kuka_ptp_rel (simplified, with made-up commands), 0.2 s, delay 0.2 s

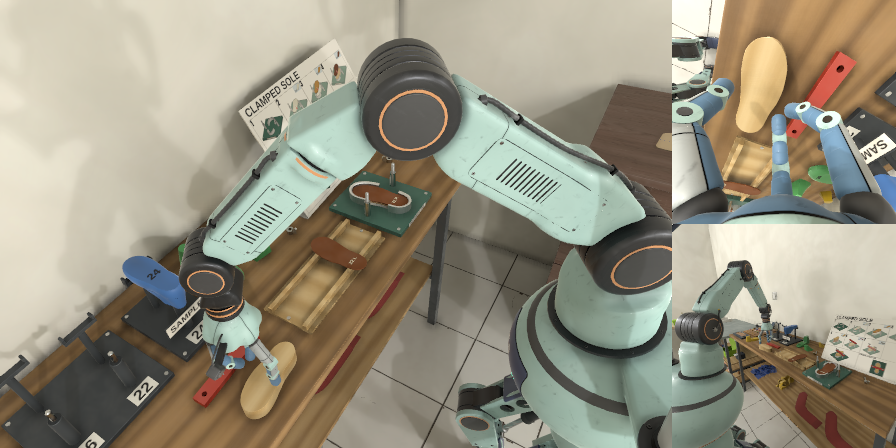R joints -14 39 89 -3 44 39, 522 133 65, 0 0 -100, 92 -39 0, 43, tips 0 -68 147, 8 5 147, -11 -1 146. Torso joints 265. Base. Camera 221 534 801, 20 -70 -68, -98 -21 -7

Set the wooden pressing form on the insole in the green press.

PTP_REL {A1 0.75, A2 0.87, A3 0.90, A4 0.07, A5 -1.79, A6 -0.72}
